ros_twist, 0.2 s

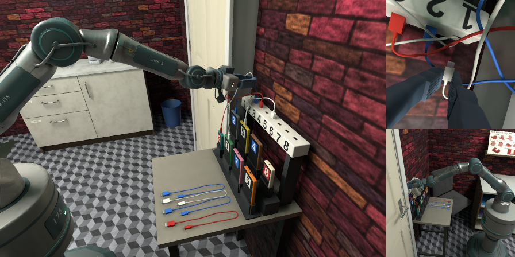R 930 141 1068, 95 22 -24, -22 98 3, 14. Base. Camera 559 -602 1360, 15 84 -52, 97 -22 -6

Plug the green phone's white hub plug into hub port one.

twist: {linear: {x: 0.002, y: 0.000, z: 0.007}, angular: {x: 0.00, y: 0.00, z: 0.00}}
gripper: {position: 0.000}
cmd_vel: {linear: {x: 0.000, y: 0.000}, angular: {z: 0.00}}
